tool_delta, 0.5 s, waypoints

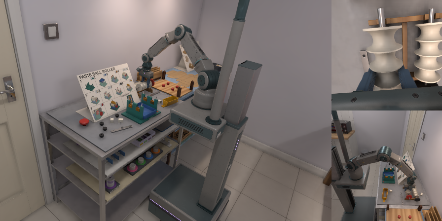R -79 717 1694, 0 100 0, -81 0 59, 41. Base. Camera 804, 6 48 88, 99 -12 0

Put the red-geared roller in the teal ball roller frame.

R512489411500500500460 B500500500
